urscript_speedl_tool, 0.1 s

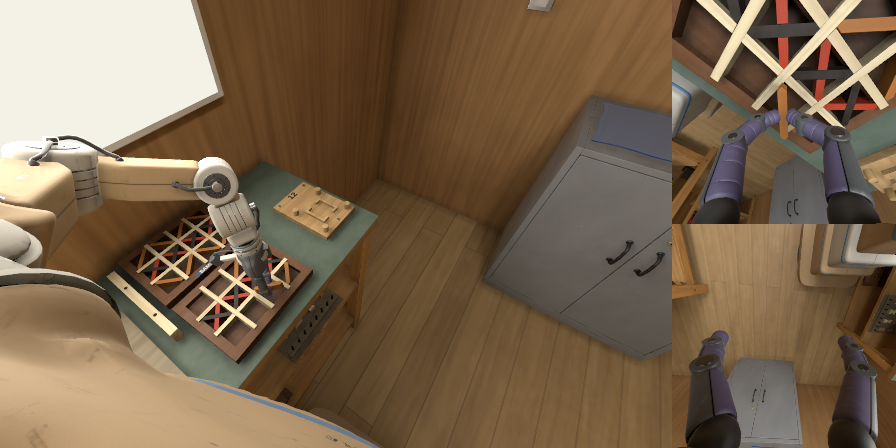R 450 348 -62, 0 100 0, -85 0 52, 126, tips 0 -74 146, 0 74 147. L -162 634 362, 11 99 -4, -20 6 98, 3, tips 0 9 145, 0 -10 146. Base. Head 31 49. Camera 691, 0 75 66, 100 0 0

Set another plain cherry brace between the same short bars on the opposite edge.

speedl(in_tool([0.000, 0.000, 0.000, 0.00, 0.00, 0.00]), a=5) # right
rq_move(0) # right
set_thumb([0.000, 0.000, 0.000]) # right
set_index([0.000, 0.000, 0.000]) # right
speedl(in_tool([0.000, 0.000, 0.000, 0.00, 0.00, 0.00]), a=5) # left
rq_move(255) # left
set_thumb([0.000, 0.000, 0.000]) # left
set_index([0.000, 0.000, 0.000]) # left
set_base([0.000, 0.000, 0.00])
set_head([0.00, 0.00])
